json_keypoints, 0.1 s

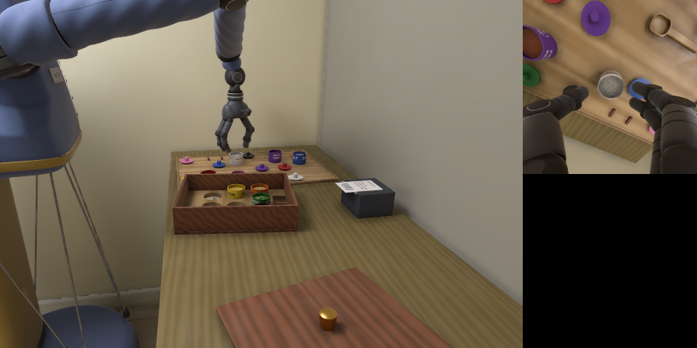R 721 108 83, 0 0 -100, -93 -36 0, 71, tips 0 -48 177, 15 46 178, -15 46 178. Base. Camera 386 -1275 475, 29 90 -34, 95 -30 1
{"arm": {"points": [720.9, 107.3, 203.2, 763.1, 124.1, 83.2, 678.1, 91.0, 83.3], "thumb": [0.0, -47.6, 176.6], "index": [15.2, 46.0, 177.9], "middle": [-15.2, 46.3, 178.2]}, "base": [0.0, 0.0, 0.000]}

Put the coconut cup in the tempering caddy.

{"arm": {"points": [721.1, 105.3, 189.7, 758.6, 120.2, 69.6, 683.0, 90.8, 69.7], "thumb": [0.0, -42.6, 176.6], "index": [15.2, 41.1, 177.9], "middle": [-15.2, 41.3, 178.2]}}
